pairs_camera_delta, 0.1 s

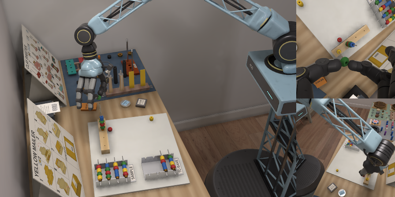R -218 -9 1652, 13 92 37, -48 39 -79, 12, tips 0 -21 158, 30 95 176, 0 15 160, -30 95 176. Camera 1228, 0 -77 -63

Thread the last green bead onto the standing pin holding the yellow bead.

position x=+0 y=+1 z=+0 rotation rx=-0.4 ry=+0.2 rz=-0.2 grip=-12 thumb thumb_x=+0 thumb_y=+3 thumb_z=-2 index index_x=+0 index_y=+0 index_z=+0 middle middle_x=+0 middle_y=-5 middle_z=-3 ring ring_x=+0 ring_y=+0 ring_z=+0
